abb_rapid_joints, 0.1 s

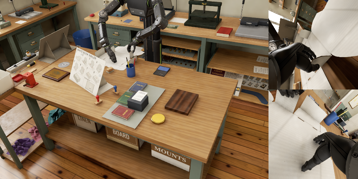R joints 69 15 -117 59 132 -26 -67, 526 -10 15, 0 0 -100, 17 99 0, 81, tips 13 -11 103, 18 89 104, 4 90 105, -10 90 102, -24 88 86. L joints 72 47 -127 123 0 -34 37, 358 97 63, 36 9 -93, -15 99 4, 22, tips 13 -22 104, 18 -56 105, 3 -56 105, -10 -56 103, -24 -58 92. Torso joints 893. Base. Camera 1925 1622 1155, -58 -57 -58, -66 75 -7
T_ROB_R: MoveAbsJ [68.9,15.1,-116.7,58.8,131.7,-26.1,-66.8], vmax, fine, tool0;
T_ROB_R: g_MoveTo 80.6;
T_ROB_R: Set_thumb [12.6,-10.7,103.1];
T_ROB_R: Set_index [17.7,89.2,104.2];
T_ROB_R: Set_middle [3.5,89.7,105.2];
T_ROB_R: Set_ring [-10.5,90.2,102.2];
T_ROB_R: Set_little [-23.9,88.2,85.5];
T_ROB_L: MoveAbsJ [71.6,46.6,-127.0,122.5,0.2,-34.4,37.3], vmax, fine, tool0;
T_ROB_L: g_MoveTo 21.9;
T_ROB_L: Set_thumb [12.7,-21.8,104.5];
T_ROB_L: Set_index [17.6,-56.3,105.4];
T_ROB_L: Set_middle [3.3,-56.2,105.2];
T_ROB_L: Set_ring [-10.2,-55.9,102.6];
T_ROB_L: Set_little [-23.6,-58.3,91.7];
Set_torso [892.6];
Set_base [0.0,0.0,0.0];

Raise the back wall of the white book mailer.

T_ROB_R: MoveAbsJ [68.0,14.6,-116.1,57.5,131.8,-26.5,-67.7], vmax, fine, tool0;
T_ROB_R: Set_thumb [13.1,-10.2,103.5];
T_ROB_R: Set_index [17.0,88.9,104.0];
T_ROB_R: Set_middle [3.6,89.5,105.0];
T_ROB_R: Set_ring [-10.4,90.4,102.2];
T_ROB_R: Set_little [-23.0,87.5,85.5];
T_ROB_L: MoveAbsJ [71.7,46.6,-127.0,122.4,0.3,-34.3,37.3], vmax, fine, tool0;
T_ROB_L: g_MoveTo 13.9;
T_ROB_L: Set_thumb [12.7,-25.8,104.5];
T_ROB_L: Set_index [17.6,-51.3,105.4];
T_ROB_L: Set_middle [3.3,-51.2,105.1];
T_ROB_L: Set_ring [-10.2,-49.9,102.2];
T_ROB_L: Set_little [-23.1,-53.3,91.7];
